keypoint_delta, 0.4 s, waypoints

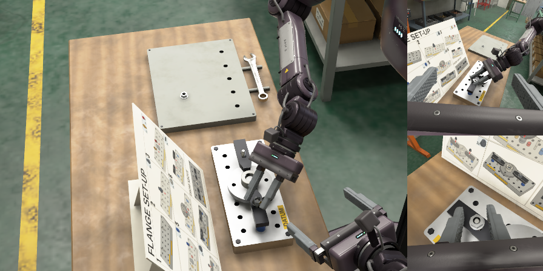R 81 1136 914, -48 62 -62, -79 0 61, 33. L 171 868 667, -46 28 84, 85 -13 51, 110. Base. Camera 1208, -3 71 70, 100 4 0

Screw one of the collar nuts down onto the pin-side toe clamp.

R466472495573541526557540497 L500500500500500500500500500 B500500500
